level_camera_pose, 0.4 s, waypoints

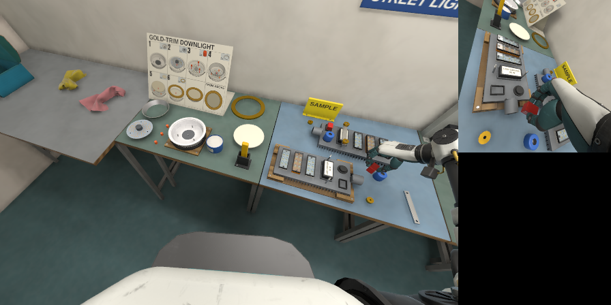R 529 592 353, 1 100 1, -59 0 80, 18, tips 15 29 124, 23 62 125, 6 62 125, -10 43 56, -22 42 51. Base. Camera 709, 0 82 57, 100 0 0
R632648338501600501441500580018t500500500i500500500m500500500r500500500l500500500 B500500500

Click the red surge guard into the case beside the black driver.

R612655331500600500408500538004t501512497i499494498m500494498l501500500
